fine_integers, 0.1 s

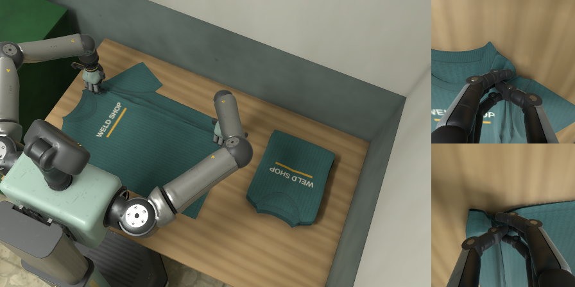R 611 -298 28, 0 -1 -100, -100 0 0, 0, tips 0 0 140, 23 -3 141, 0 16 148, -23 3 142. L 608 298 29, 0 0 -100, 100 0 0, 0, tips 0 -5 138, 23 6 140, 0 -15 148, -23 3 141. Base. Camera -246 -539 1671, 45 14 -88, 41 -91 6
61139,-29813,2806,22201,-22107,120,0,0,1,13956,2303,-277,14079,0,1624,14767,-2303,250,14242,60841,29825,2916,22264,22161,-78,0,0,-453,13773,2303,636,13963,0,-1508,14822,-2303,282,14131,0,0,0

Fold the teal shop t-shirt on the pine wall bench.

60364,-30003,4266,22174,-22121,134,0,0,1706,12887,2303,-459,13980,0,-561,13890,-2303,-444,13944,60174,29998,4450,22251,22179,-72,0,0,-1765,12834,2303,660,13944,0,784,13823,-2303,695,13950,-18,-18,-4
